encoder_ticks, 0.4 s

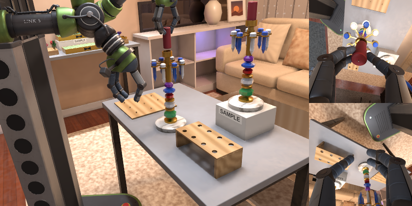R joints -16 -41 129 -24 -54 -127, 281 -181 269, 7 16 -99, -91 42 0, 27, tips 0 -23 146, 12 21 147, -12 21 146. L joints -22 -5 131 -31 -102 -136, 411 142 412, -5 -3 -100, 81 58 -6, 22, tips 0 20 145, 12 -18 146, -12 -20 147. Torso joints 827. Base. Camera 379 -888 538, -3 92 -39, 100 1 -7
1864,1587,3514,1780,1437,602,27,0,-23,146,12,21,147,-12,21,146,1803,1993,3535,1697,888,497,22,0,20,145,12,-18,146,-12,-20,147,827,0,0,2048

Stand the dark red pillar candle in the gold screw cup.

1864,1587,3514,1780,1437,601,27,0,-23,146,12,21,146,-12,21,146,1801,1993,3531,1699,890,501,7,0,0,137,12,-3,140,-12,-2,141,827,0,0,2048
